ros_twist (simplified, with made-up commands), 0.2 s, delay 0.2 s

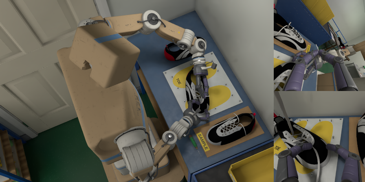R 417 -41 43, 78 42 -46, 34 -91 -25, 34, tips 0 -26 131, 0 25 131. L 409 -43 195, -29 -91 -30, -63 -6 77, 0, tips 0 3 146, 0 -7 147. Base. Camera 51 -580 1660, 5 43 -90, 92 -37 -12

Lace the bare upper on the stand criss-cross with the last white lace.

right_twist: {linear: {x: -0.001, y: 0.002, z: 0.001}, angular: {x: 0.00, y: 0.00, z: 0.00}}
right_gripper: {position: 0.034}
right_thumb: {thumb_x: 0.000, thumb_y: 0.006, thumb_z: -0.007}
right_index: {index_x: 0.000, index_y: 0.000, index_z: 0.000}
left_twist: {linear: {x: -0.118, y: 0.095, z: 0.024}, angular: {x: 0.21, y: 0.10, z: 0.02}}
left_gripper: {position: 0.000}
left_thumb: {thumb_x: 0.000, thumb_y: 0.000, thumb_z: 0.000}
left_index: {index_x: 0.000, index_y: 0.000, index_z: 0.000}
cmd_vel: {linear: {x: 0.000, y: 0.000}, angular: {z: 0.00}}
